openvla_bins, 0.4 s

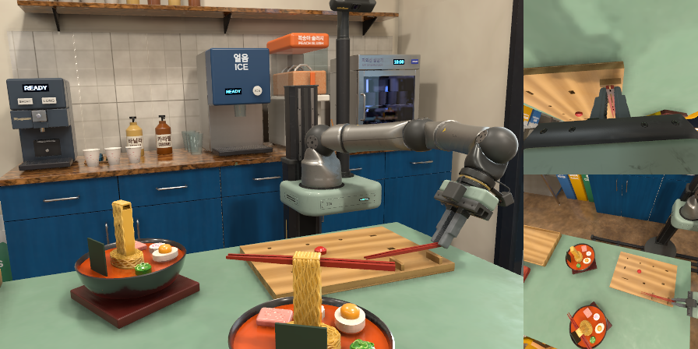R 366 133 861, -51 86 -1, 32 17 -93, 11. Base. Camera 1224, -3 -98 -19

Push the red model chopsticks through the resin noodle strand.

134 96 123 142 95 110 0 128 128 128
